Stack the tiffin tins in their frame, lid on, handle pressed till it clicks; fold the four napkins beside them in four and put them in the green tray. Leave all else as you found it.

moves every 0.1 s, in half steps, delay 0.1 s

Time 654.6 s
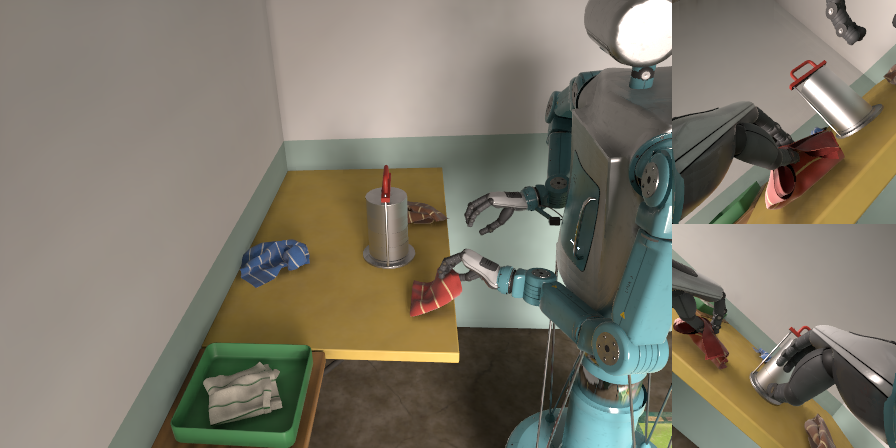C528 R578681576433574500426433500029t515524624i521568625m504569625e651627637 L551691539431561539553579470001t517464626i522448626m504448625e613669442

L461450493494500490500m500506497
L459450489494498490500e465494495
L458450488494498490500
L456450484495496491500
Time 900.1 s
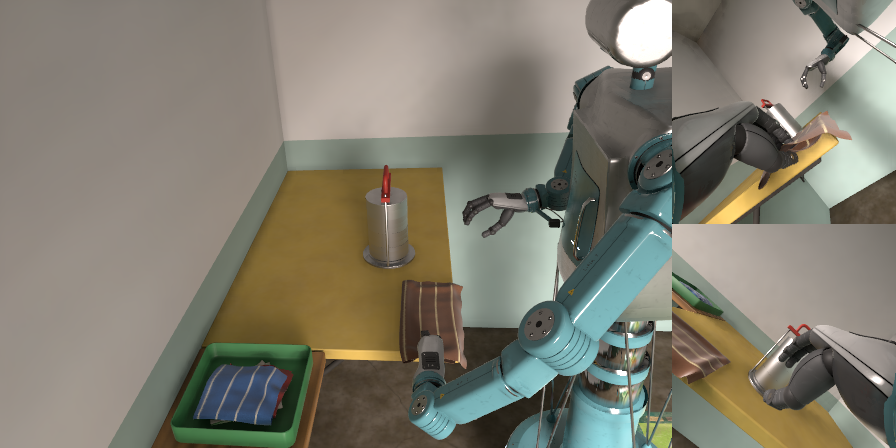C528 R578681576433574502426433502049t515515624i521579625m504579625e666632630 L535709491505564576495577436005t515464625i521444626m504444626e574647426

L500502500t500492499i500508498
Lt500496499i500508498m500506499
Li499504499m500507499
Lt501488497i499507498m501504498
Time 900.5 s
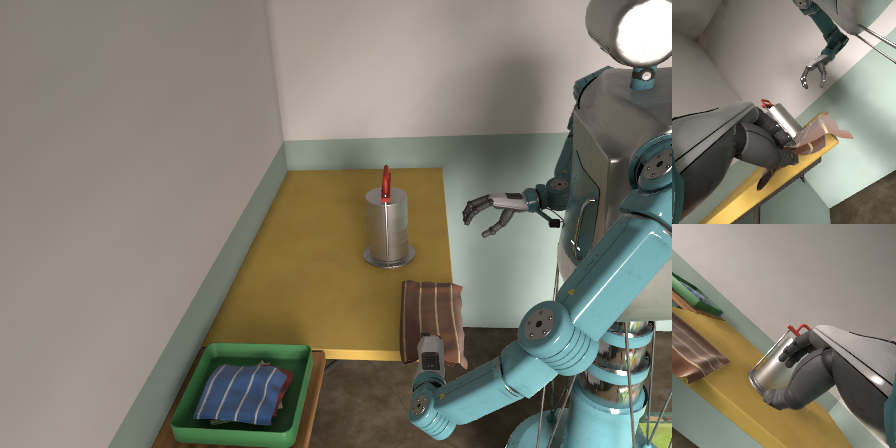C528 R578681576433574502426433502049t515515624i521579625m504579625e666632630 L535709490505564576495577436003t514465626i522447626m504447626e574647426

L500502500t502481494i498510496m501505497
Lt503475492i498514495m501507496
hold
hold
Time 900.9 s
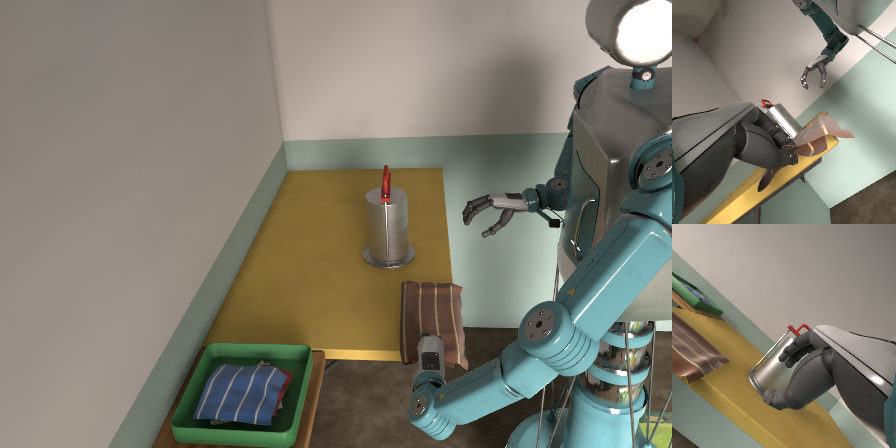C528 R578681576433574502426433502049t515515624i521579625m504579625e666632630 L535709490505564576495577436001t514464626i521448626m504448626e574647426

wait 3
L501500506
L501496509
L500486512497500499500
L502476515496500500500
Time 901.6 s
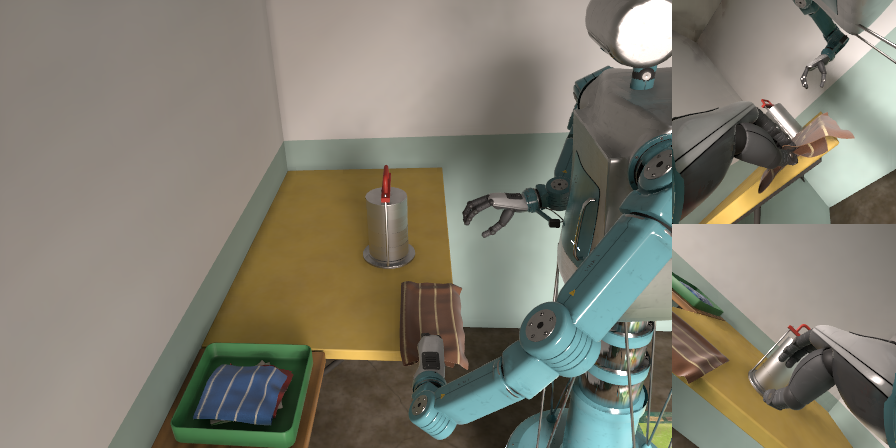C528 R578681576433574502426433502049t515515624i521579625m504579625e666632630 L535709490505565576495576435001t514464626i521448626m504449626e574647425

L502466520494502501500
L504460526491502501500
L504460526486500499500
L506456529482500501500
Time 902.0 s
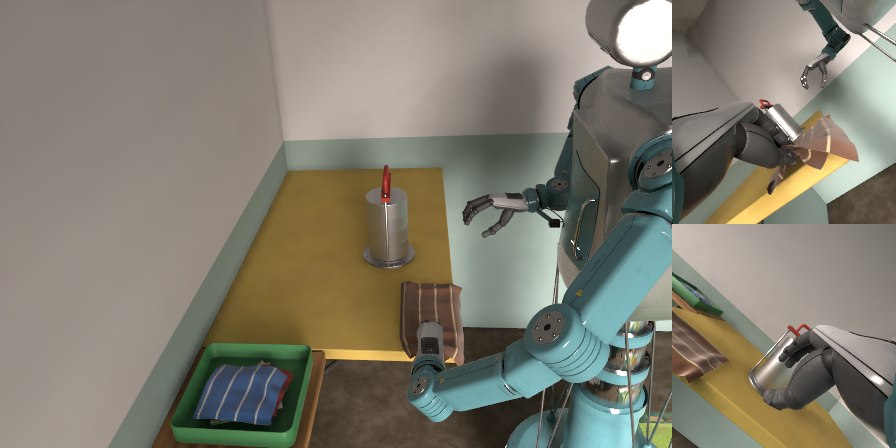C528 R578681576433574502426433502049t515515624i521579625m504579625e666632630 L535703494505569572495572431000t513463626i521450626m504450625e574642417

L506456534480500502500
R500500500 L506458538479500501500
L506460541479500501500
L504464542478500502500
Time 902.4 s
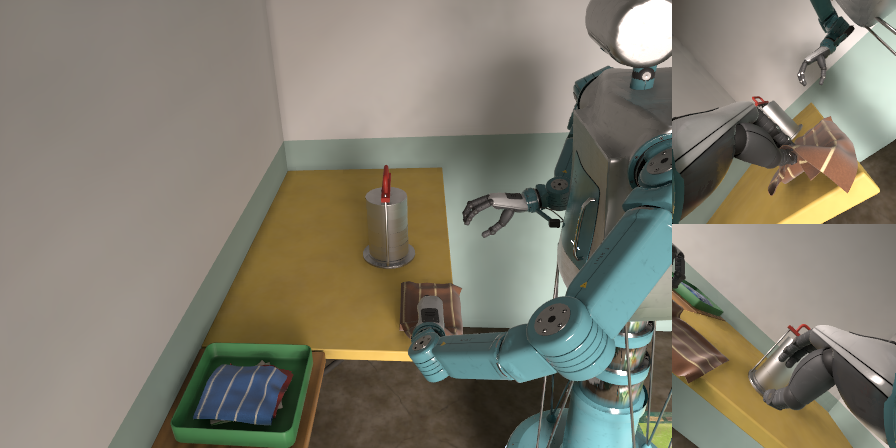C528 R578681576433574502426433502049t515515624i521579625m504579625e666632630 L536694500504579561494561421000t513463626i521450626m504450625e571633411

L506468545476500503500
L506470550475500501500
L507476551477500500500
L507480551478500502500
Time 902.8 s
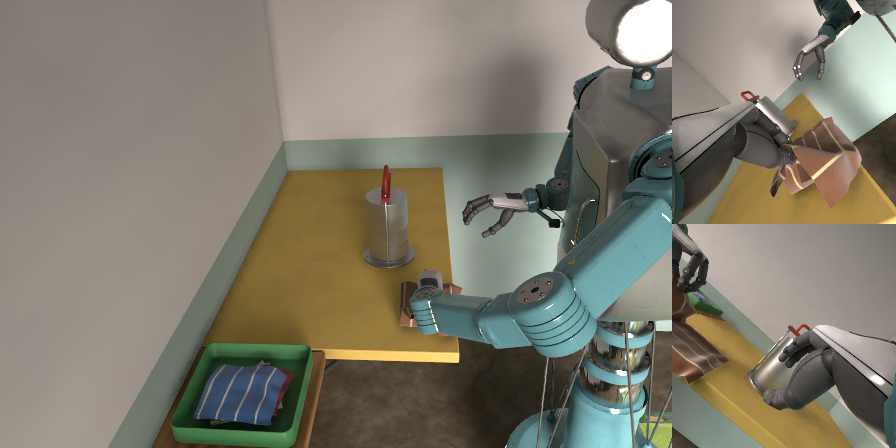C528 R578681576433574502426433502049t515515624i521579625m504579625e666632630 L537688510503588547494547412000t513463626i521450626m504450625e563622413

L508484553478500502500
L508488556478502502500
L508496556478502502500
L506502554478500502500
